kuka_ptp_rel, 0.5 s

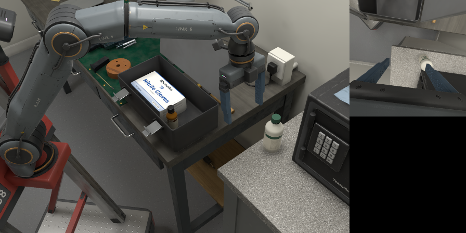R joints -16 31 71 -7 75 63, 723 161 197, 8 -11 -99, 71 70 -2, 116. Torso joints 578. Camera 708 -586 948, -18 67 -72, 98 17 -9

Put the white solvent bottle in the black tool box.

PTP_REL {A1 -0.86, A2 15.90, A3 -23.96, A4 -2.38, A5 6.43, A6 0.08}
GRIP(128.0)
